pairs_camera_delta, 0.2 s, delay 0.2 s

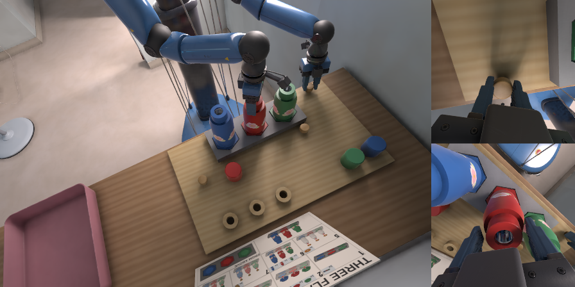R 127 -138 753, 15 43 89, 27 -89 38, 72. L 383 -234 925, 16 58 80, -99 12 11, 31. Base. Camera 829, -15 -43 -89

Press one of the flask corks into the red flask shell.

R: position x=-3 y=-9 z=-19 rotation rx=-0.4 ry=-1.1 rz=-2.2 | L: position x=-12 y=-9 z=-26 rotation rx=-0.4 ry=+0.3 rz=-0.1 grip=-13 | base forward=+0 left=+0 turn_left=+0.0
